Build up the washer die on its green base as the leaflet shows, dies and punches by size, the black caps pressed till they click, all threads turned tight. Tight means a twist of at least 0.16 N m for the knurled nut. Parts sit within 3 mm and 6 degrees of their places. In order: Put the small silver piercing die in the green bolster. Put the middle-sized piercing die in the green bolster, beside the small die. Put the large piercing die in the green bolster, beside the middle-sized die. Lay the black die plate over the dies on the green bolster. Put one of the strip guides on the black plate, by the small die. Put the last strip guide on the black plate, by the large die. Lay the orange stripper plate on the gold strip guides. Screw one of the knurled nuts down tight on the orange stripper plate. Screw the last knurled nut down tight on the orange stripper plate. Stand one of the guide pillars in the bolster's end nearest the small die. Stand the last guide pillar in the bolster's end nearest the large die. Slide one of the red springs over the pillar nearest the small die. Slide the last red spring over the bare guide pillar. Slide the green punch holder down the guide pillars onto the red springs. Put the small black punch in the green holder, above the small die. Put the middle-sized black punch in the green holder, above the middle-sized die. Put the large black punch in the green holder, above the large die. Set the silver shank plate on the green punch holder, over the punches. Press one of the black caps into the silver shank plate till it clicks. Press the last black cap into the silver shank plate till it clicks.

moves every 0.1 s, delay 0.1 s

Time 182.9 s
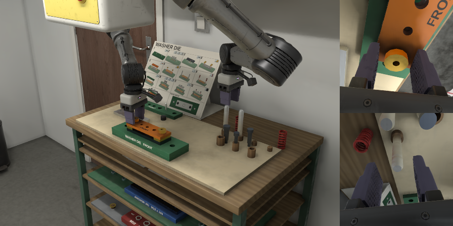C523 R552624558500600500431500427044e567564480 L465636555500600500444500417044e441558628

R497530503 L506486533500460501500
R500525500 L508495542500448500500
R500515500500500500465 L509502544500445500500
R500507500 L510506545500445500500
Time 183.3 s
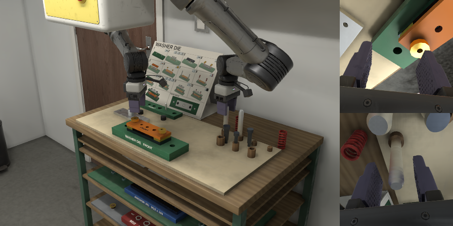C523 R551635560500600500431500427044e564568482 L467631569500600500499500400070e425556635

L511508544500445500500
L510508545500444500500
L509509544500444500500
L510509545501444499500
